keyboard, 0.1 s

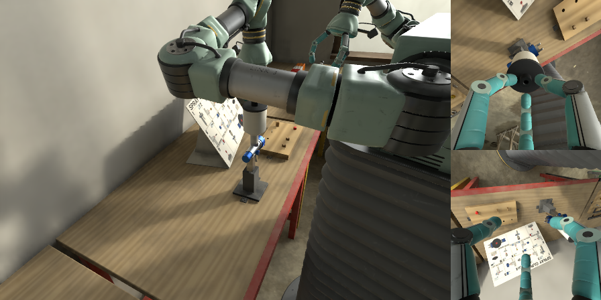R 328 260 859, -33 92 -20, -80 -38 -47, 87, tips 0 -52 146, 44 26 147, -44 26 147. L 71 295 704, 3 100 -1, 50 0 87, 34, tips 0 25 147, 22 -13 147, -21 -12 146. Base. Camera 644, -3 57 82, 100 6 0

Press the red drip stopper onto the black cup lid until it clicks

-
